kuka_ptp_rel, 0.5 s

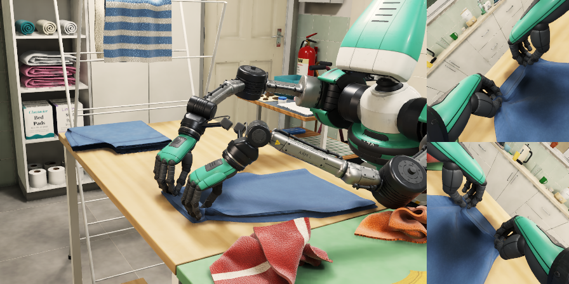R joints 120 28 -105 69 89 -48 28, 740 -90 17, 2 7 -100, 95 31 4, 0, tips 16 49 119, 20 61 124, 4 60 123, -12 59 122, -28 61 109. L joints 90 15 -49 64 50 -72 15, 741 44 18, 1 -8 -100, -93 37 -4, 0, tips 16 -48 120, 21 -61 124, 4 -61 123, -13 -60 122, -28 -61 109. Torso joints 104. Base. Camera 1226 901 478, -49 -82 -29, -86 50 3

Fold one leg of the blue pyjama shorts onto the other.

R: PTP_REL {A1 0.15, A2 0.51, A3 -0.11, A4 1.10, A5 -0.50, A6 0.03, A7 0.76}
R: SET_thumb({thumb_x 0.0, thumb_y 2.7, thumb_z -1.3})
R: SET_index({index_x 0.1, index_y -2.7, index_z -1.1})
R: SET_middle({middle_x -0.3, middle_y -3.0, middle_z -0.3})
R: SET_ring({ring_x 0.0, ring_y -1.7, ring_z 0.1})
R: SET_little({little_x -0.2, little_y -2.4, little_z 0.0})
L: PTP_REL {A1 -0.33, A2 0.42, A3 0.05, A4 1.09, A5 -0.10, A6 -0.35, A7 0.47}
L: SET_thumb({thumb_x 0.2, thumb_y -1.7, thumb_z -0.7})
L: SET_index({index_x -0.2, index_y 2.3, index_z -0.3})
L: SET_middle({middle_x 0.8, middle_y 1.5, middle_z 0.3})
L: SET_ring({ring_x -0.1, ring_y 1.0, ring_z -0.8})
L: SET_little({little_x -0.1, little_y 1.5, little_z 0.0})
